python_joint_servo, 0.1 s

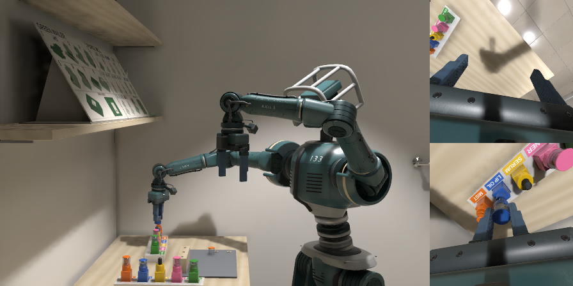R joints 95 79 -110 59 -84 76 -148, 401 -663 996, 2 -6 -100, 79 61 -2, 27. L joints 132 23 -113 76 127 -96 47, 489 130 1288, 0 0 -100, 0 100 0, 110. Torso joints 488. Base. Camera 1217 1366 1485, -48 -88 -7, -88 48 0
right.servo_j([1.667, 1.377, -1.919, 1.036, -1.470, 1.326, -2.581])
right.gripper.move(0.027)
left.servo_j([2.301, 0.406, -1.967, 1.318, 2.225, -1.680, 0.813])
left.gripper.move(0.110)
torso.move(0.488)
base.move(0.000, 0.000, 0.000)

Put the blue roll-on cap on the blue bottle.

right.servo_j([1.667, 1.461, -1.928, 1.211, -1.585, 1.209, -2.466])
right.gripper.move(0.000)
left.servo_j([2.299, 0.404, -1.968, 1.315, 2.225, -1.681, 0.811])
